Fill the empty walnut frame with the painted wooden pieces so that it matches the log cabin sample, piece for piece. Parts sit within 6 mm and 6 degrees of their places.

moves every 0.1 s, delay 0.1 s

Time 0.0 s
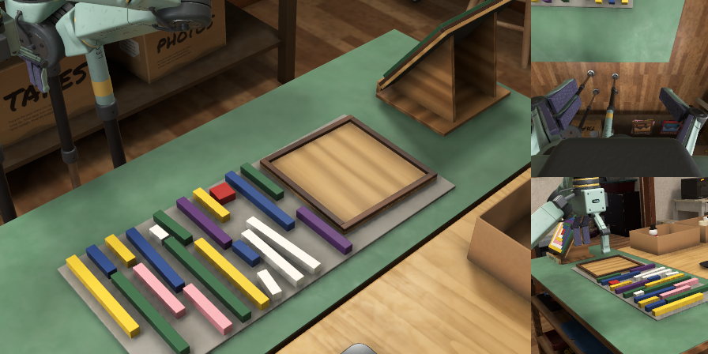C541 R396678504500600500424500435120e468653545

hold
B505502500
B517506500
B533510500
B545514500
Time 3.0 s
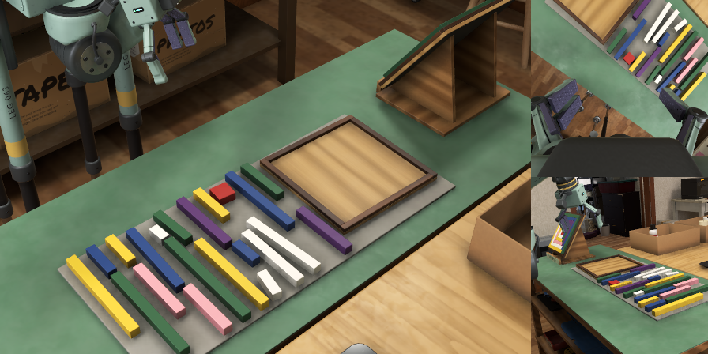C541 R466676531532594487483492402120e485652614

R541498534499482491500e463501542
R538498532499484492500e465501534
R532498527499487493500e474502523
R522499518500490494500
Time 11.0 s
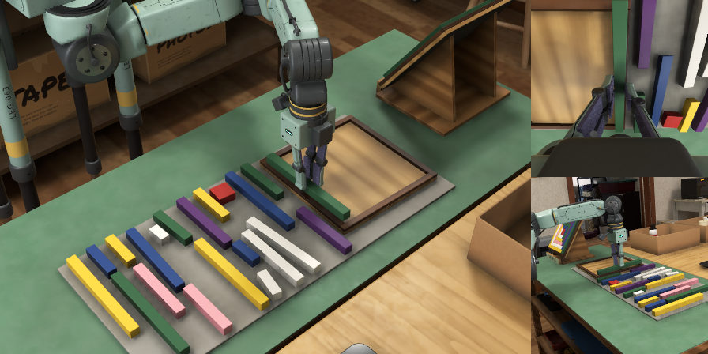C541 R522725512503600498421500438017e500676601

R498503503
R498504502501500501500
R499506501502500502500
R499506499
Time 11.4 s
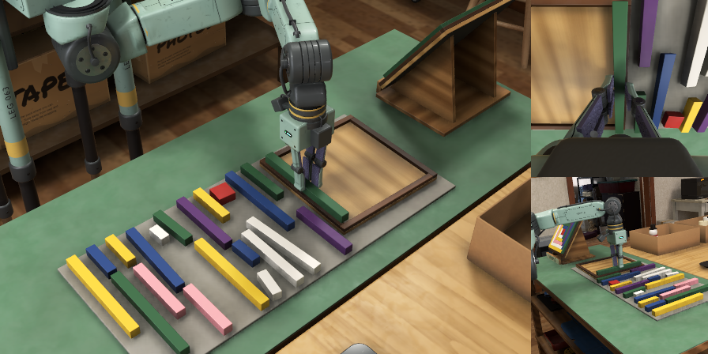C541 R521726512502600498421500438017e500677601

R498507498
R497507498
R498507498501500502510
R498507498501500502507
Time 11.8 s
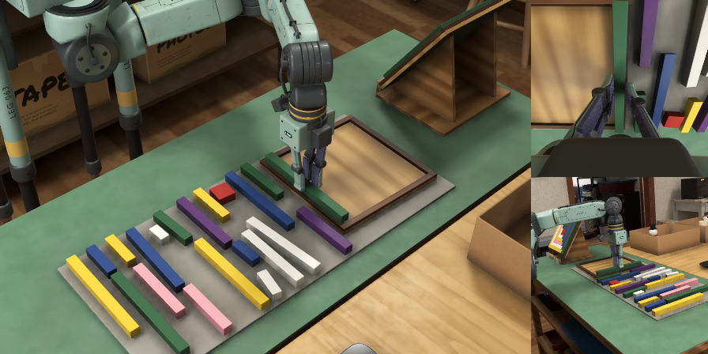C541 R521726512502600499421501438017e500677600

hold
hold
R500498501
R500492500
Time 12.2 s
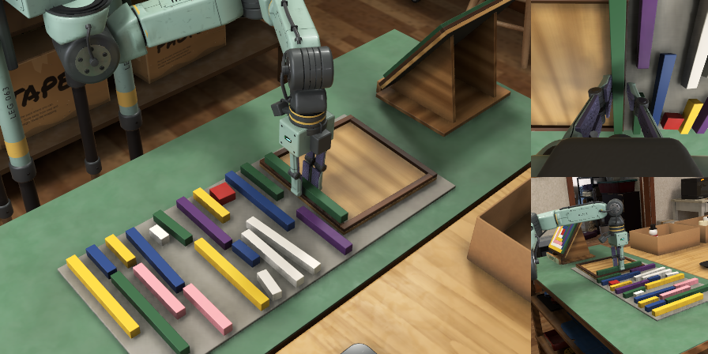C541 R520728512500600500421500438024e501677599

R499485498
R493484490
R486489480e503490485
R479494468e506492474
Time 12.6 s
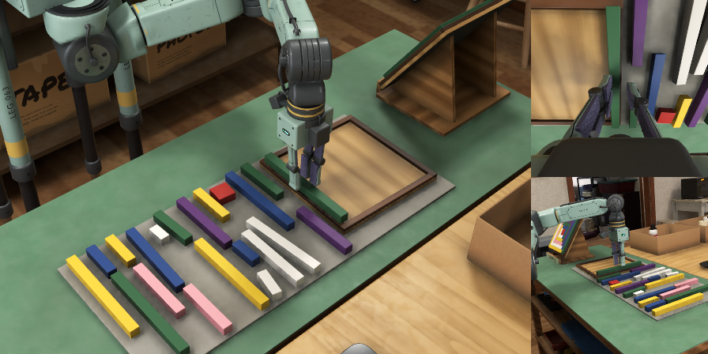C541 R519723509500600500421500438024e501675598

R475496460500499500500e507492466
R472499457e507496462
R471499457500499500500e505495461
R471500457e503495460
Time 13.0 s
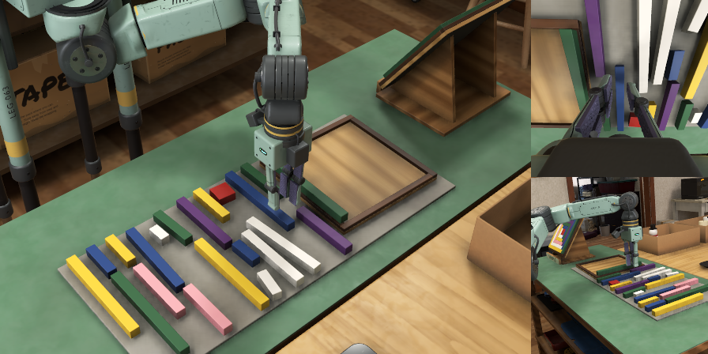C541 R508722493500600500422500437024e503672585

R472500457499499500500e502497459
R472502457499499500500e500498458
R473504459e498499459
R475507462e497501462
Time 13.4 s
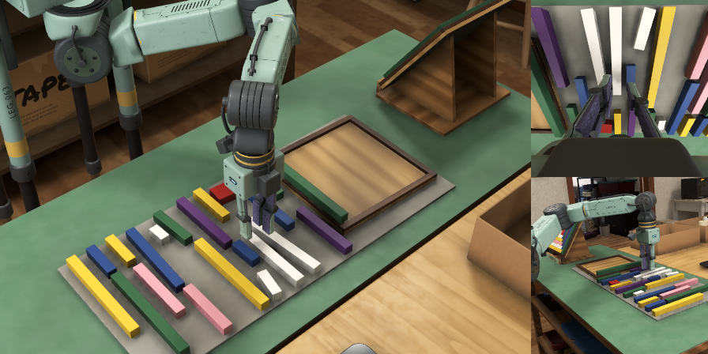C541 R496722476500600500423500436024e504671568

R480509469499499500500e497503469
R486508478
R491506486
R495503493
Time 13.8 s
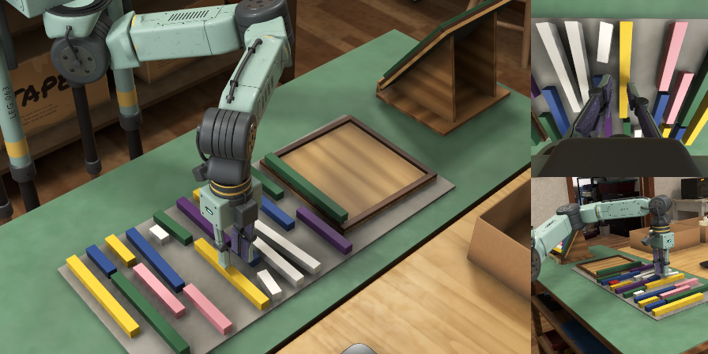C541 R489725464500600500423500436024e502671554

R498501498500500500500
hold
hold
hold
R507491511
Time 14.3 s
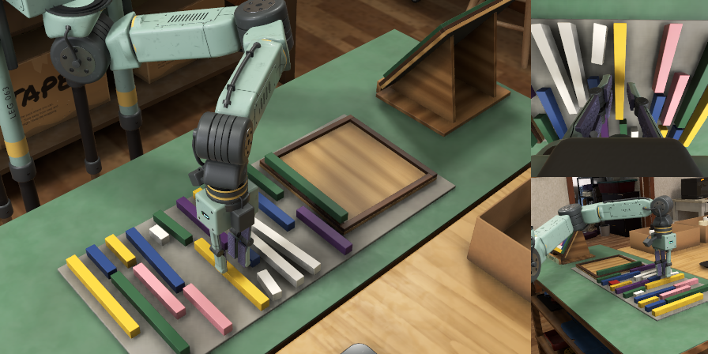C541 R488726463500600500424500436024e502672552

R515483522
R522483533500501500500e503492534
R526490539e502493540
R528495543500501499500
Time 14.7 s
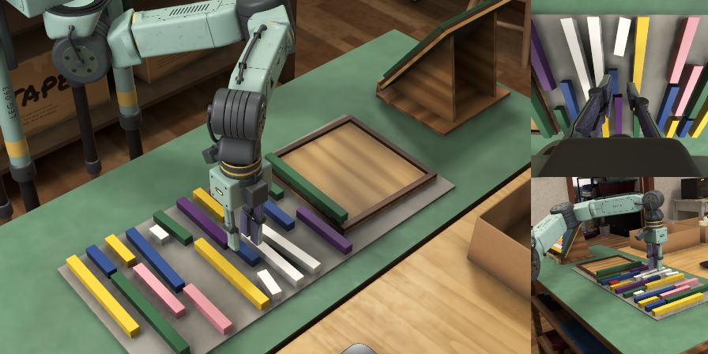C541 R494720473500600500423500436024e503670560

R528497543
R528499543501501500500
R528500542501501500500e497503538
R528500543e495503539
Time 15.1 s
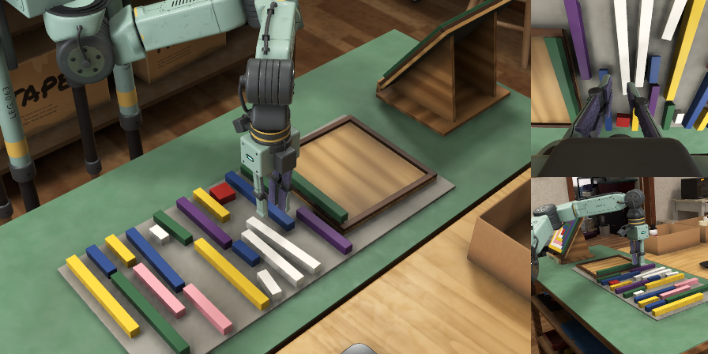C541 R508719493501600500422500437024e503671583

R527500541501501499500e493501537
R524499538
R521498532
R515497523
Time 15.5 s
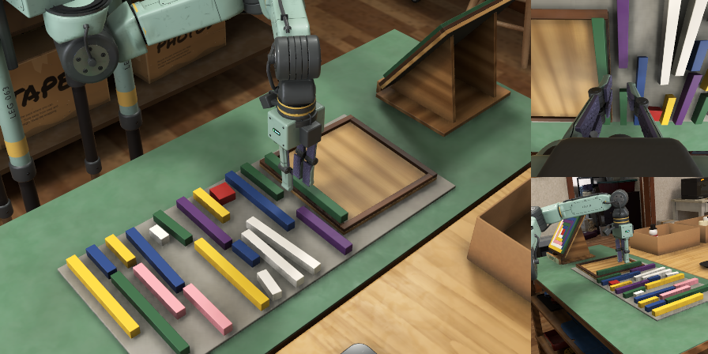C541 R517719507502600500421501438024e501672594

R509498514
hold
R501500502
hold
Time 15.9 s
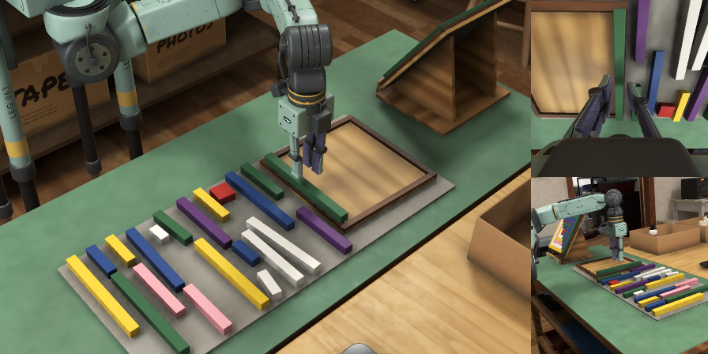C541 R520718512502600500421502438024e500673599

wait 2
R501509500500500501500
R502517501
R501517501
R500510501e500503502
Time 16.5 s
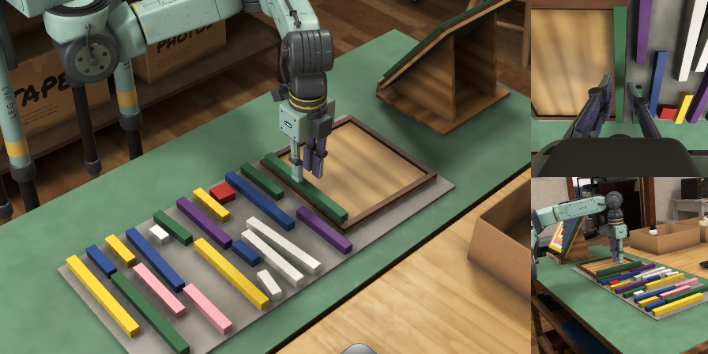C541 R521722512501600501421501438024e500675599

R500508500e500502501
R500508500e500502501
R500506500
hold
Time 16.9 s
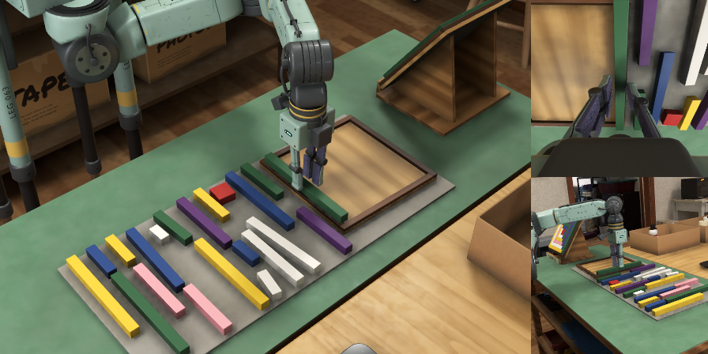C541 R521726512501600501421501438024e500676600

hold
R500500500500500500488
hold
hold
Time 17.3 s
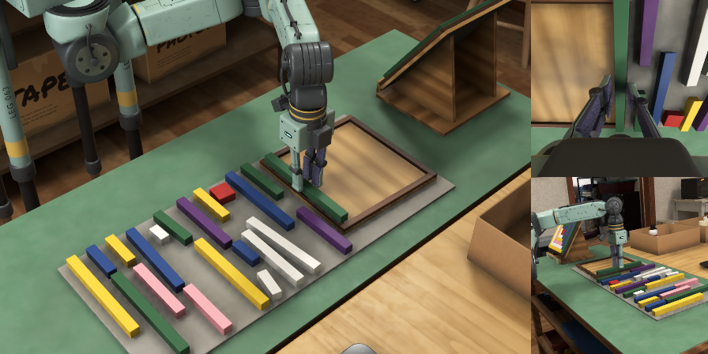C541 R521726513501600501422501438020e500676600

hold
hold
R500500500500500500493
R500498500500500500504
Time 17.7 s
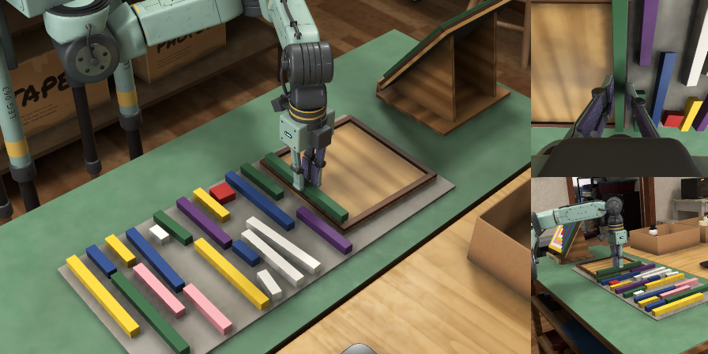C541 R521726513501600501422501438017e500676600

R500488500
R501480500
R503484501499500500500
R506495502498500499500
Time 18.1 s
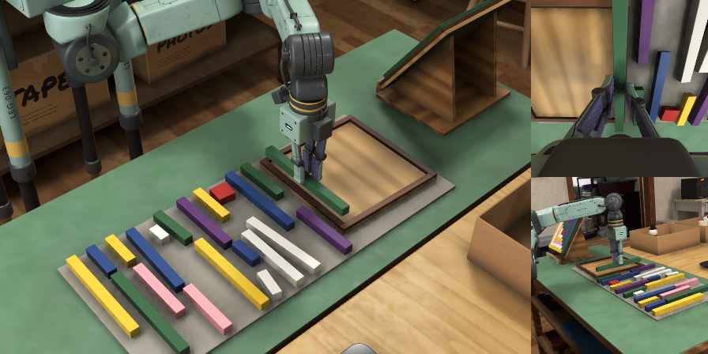C541 R521721513501600500421501438017e500674599

R506504503497500499500
R505506502498501499500
hold
hold
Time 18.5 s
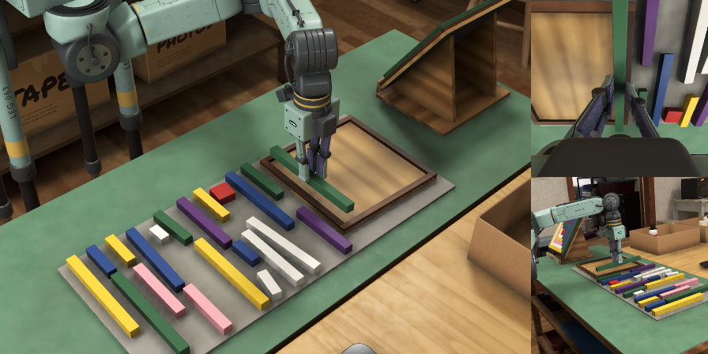C541 R523722513502600497421500439017e500676601

hold
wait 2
R501505501
R501510501e499502504
R501511501
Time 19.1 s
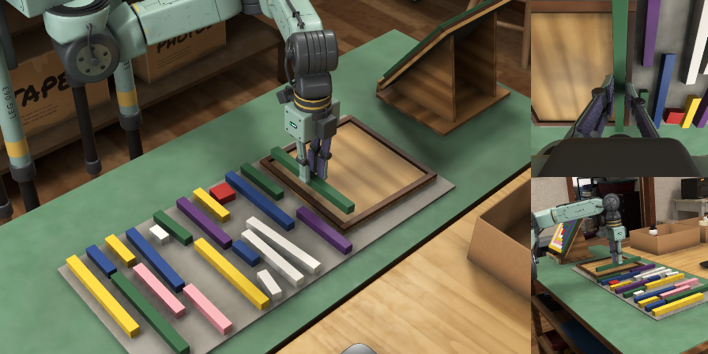C541 R523723514502600497421500439017e500676601

R500508501
R499504502
R498502503
R498502502501500501500
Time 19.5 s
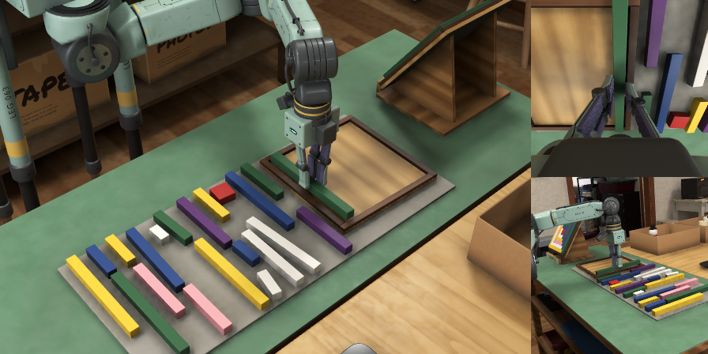C541 R523726514502600497421500439017e499677602

R499505500502500502500
R498506498502500502500
R497504498
R498501498
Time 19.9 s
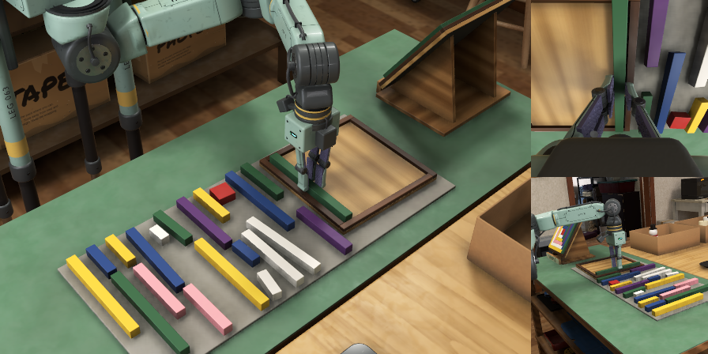C541 R523728514500600499421500439017e500678601

R499500499500500500510
R500500500500499501507
R500500500
R500500500500500500500
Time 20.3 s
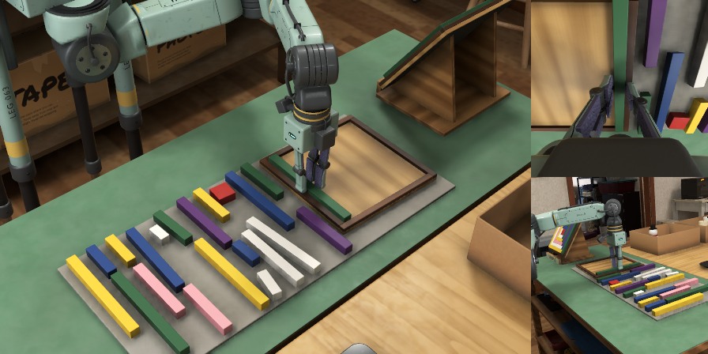C541 R522728514500600500421499438024e500678601

R500499500
R500492500
R499485498
R493485489
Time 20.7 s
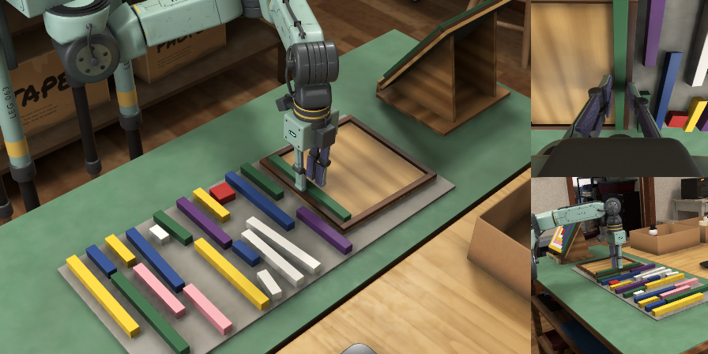C541 R522726514500600500421500438024e500678601

R486489478e504490482
R477494466500499500500e506489473
R473496460
R470498457
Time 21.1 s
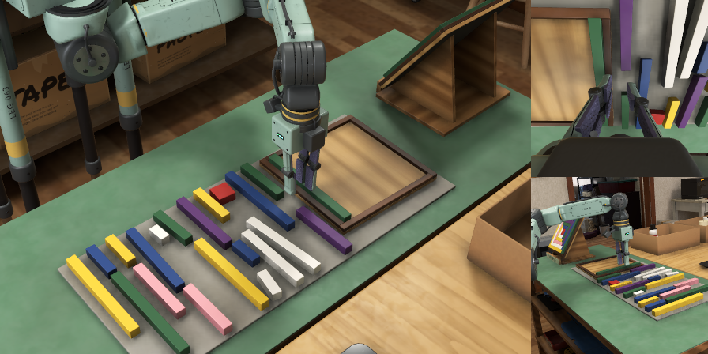C541 R516722504500600500422500438024e501674594

R470499455500499500500
R470500455e504494457
R470501456500499500500e502494457
R470502455e500496456
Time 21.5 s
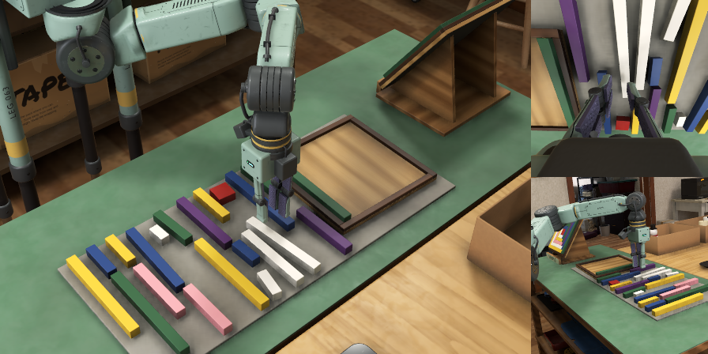C541 R503722485500600500422500437024e504672577

R471504457e498498456
R474507461499499500500e497501462
R478508467e497503467
R485508477e498505477
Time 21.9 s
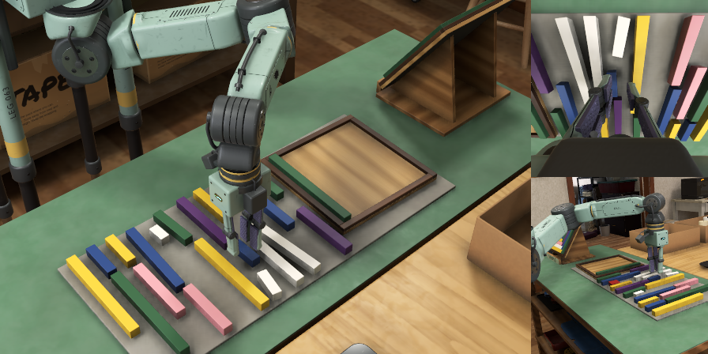C541 R491724467500600500423500436024e503671556

R490506486e498502486
R495504493
hold
hold
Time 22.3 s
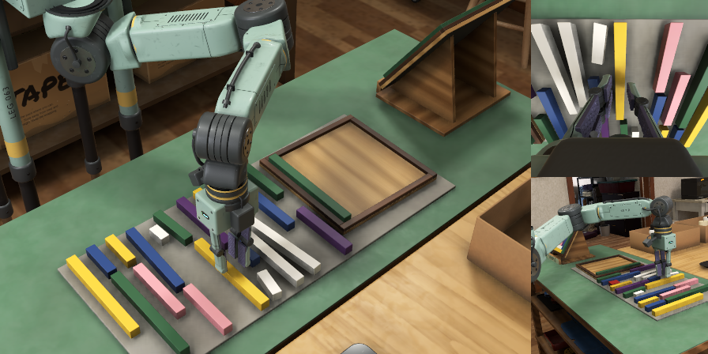C541 R488726463500600500423500436024e502672552

hold
hold
R500504500
R500508500
R500511500
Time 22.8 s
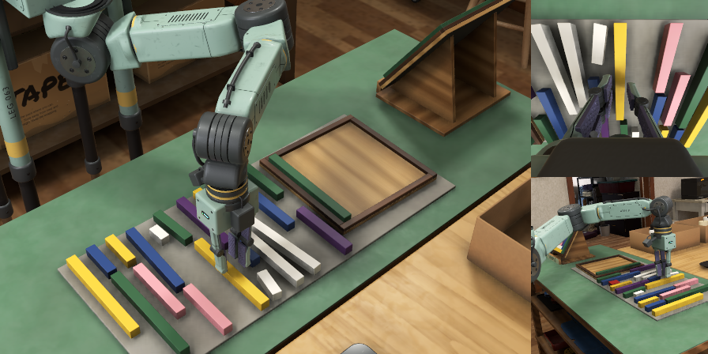C541 R488726463500600500423500436024e502672552

R500510500
R500506500
R500502500500499501500
hold
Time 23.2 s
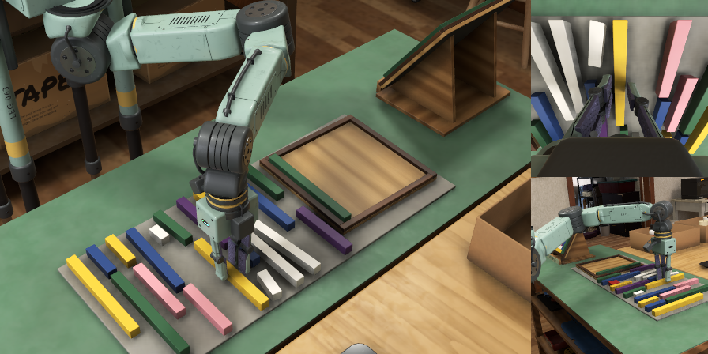C541 R488730463500600500423500436024e503674552

R500500500500500500488
R500500500
hold
hold
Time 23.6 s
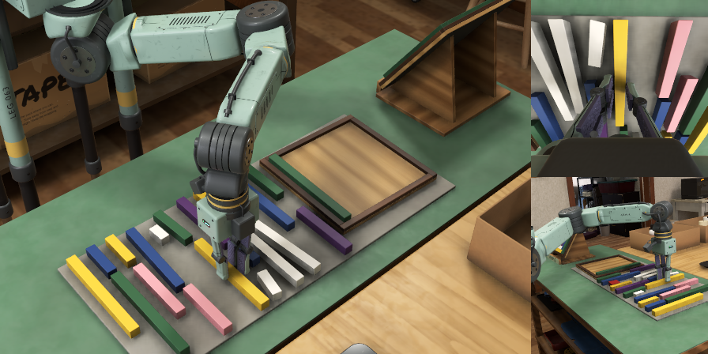C541 R488730463500600500423500436017e503674552

hold
R500500500500500500493
R500493500500500500504
R500482500
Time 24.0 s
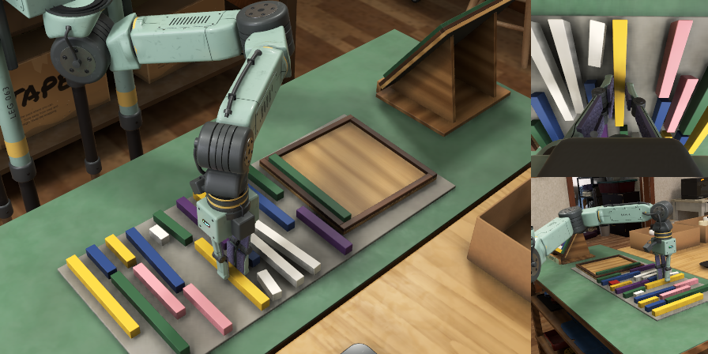C541 R488730463500600500423500436017e503674552

R502476503500498500500
R505479510500495500500e498485508
R509484520500490500500
R513490530500485500500
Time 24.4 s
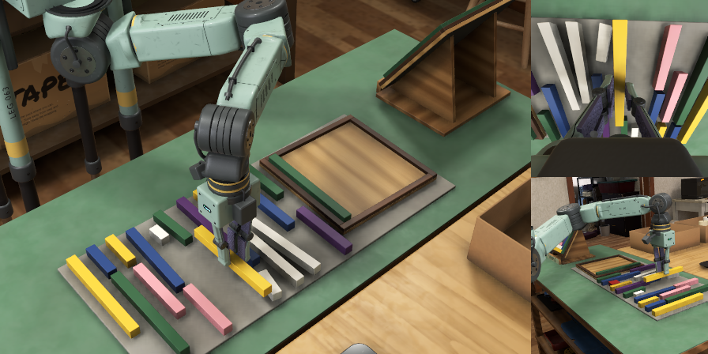C541 R489722465500600500426500433017e502670554

R517494538500481500500
R519497540501479501500
R519499541501479501500e499495540
R518500539501480500500e497495539
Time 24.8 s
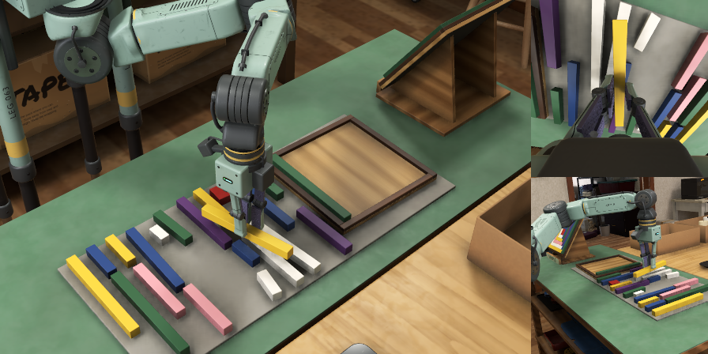C541 R496719481500600499448499415017e503668573

R518500539501480500500e495495539
R519500540500479500500e493496539
R519499540500479500500
R518499540500479500500
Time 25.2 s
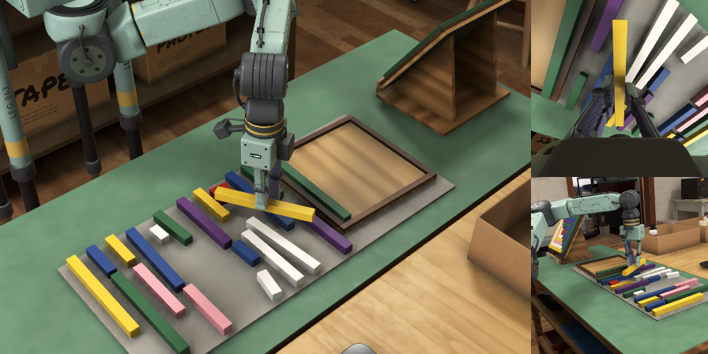C541 R503719495500600500471500404017e501666585

R518500540501479501500
R518501540501480501500
R519500540501480500500e486497534
R519500540500479500500e484495533
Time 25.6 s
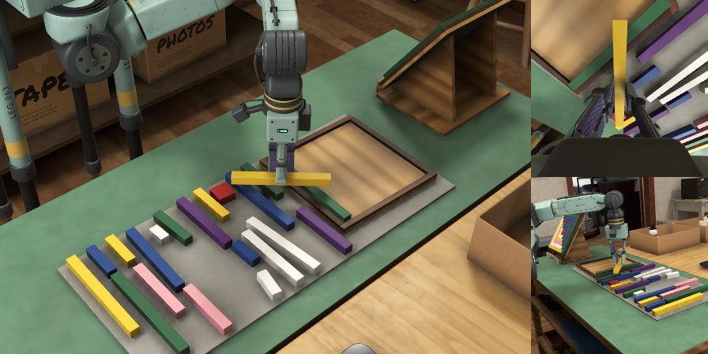C541 R511719512499600500500500400017e497667601

R518500540500479500500
R518500539501480500500
R518501540501480500500
R518502540501479500500e483499525
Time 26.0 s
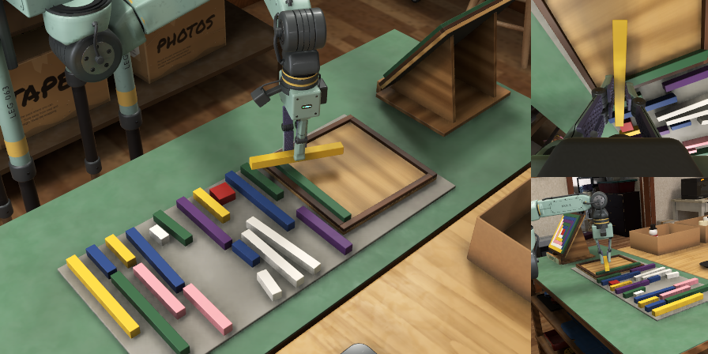C541 R518719528500600499530500404017e491666614

R517503538500481500500e483498523
R515504532500484500500
R512505524500487500500
R508505517501491500500
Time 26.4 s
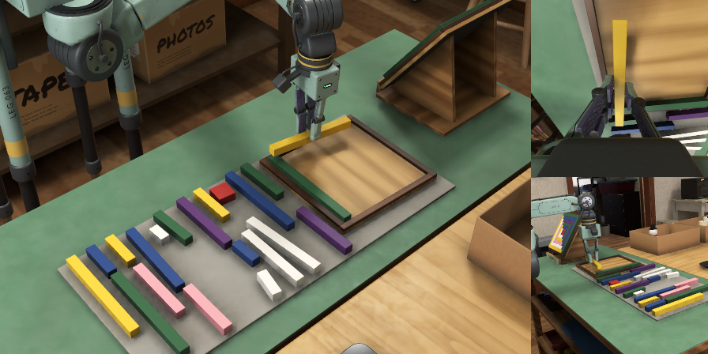C541 R526721545499600499556500417017e483667625

R504502509501495499500
R502501504
hold
R500500500
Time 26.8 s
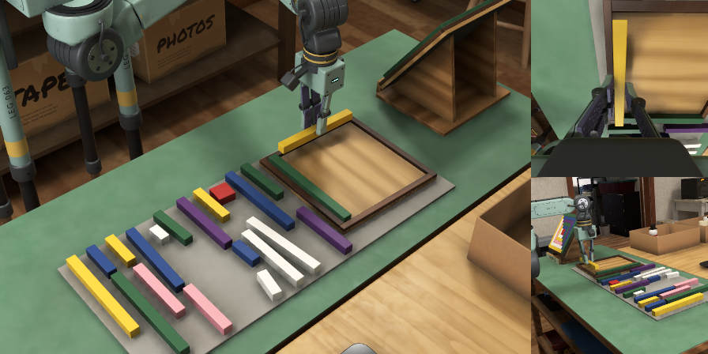C541 R528722548500600500562500421017e483667626

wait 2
R500506499
R500512499
R499515499
R499512500
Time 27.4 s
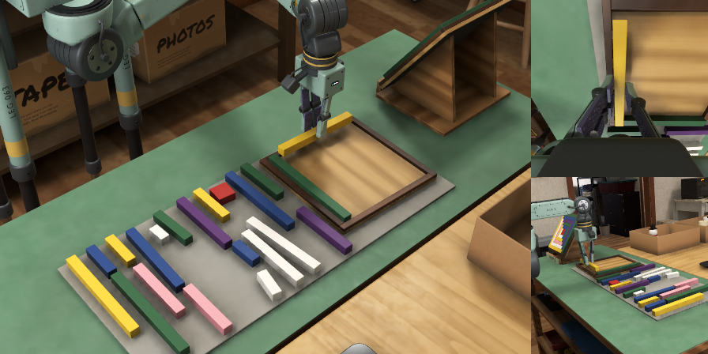C541 R528724548500600500562500421017e483668626

R497508501
R496505501
hold
R498501500500500501510
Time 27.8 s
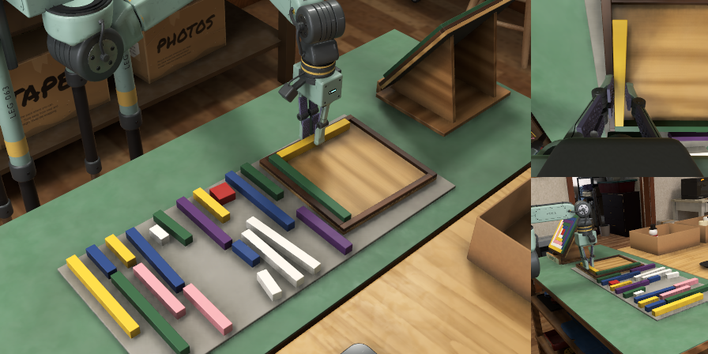C541 R527728548500600500562500421017e483670627

R499500500500500501507
R500500500500500500500
hold
R500499500
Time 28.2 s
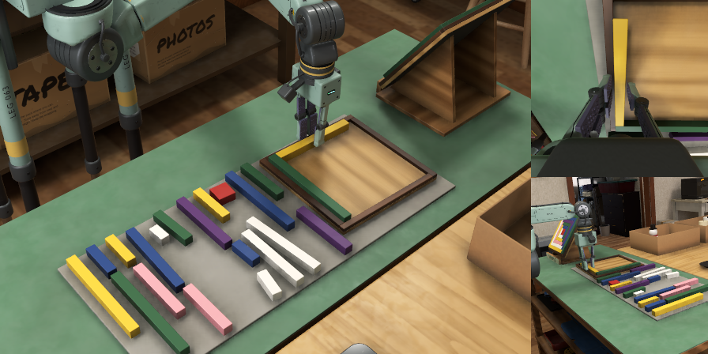C541 R526728548500600500562500421024e483670627

R500492500e498493499
R499485499500501500500e498490498
R497484496500505500500e500493497
R494490491500509500500e503496495
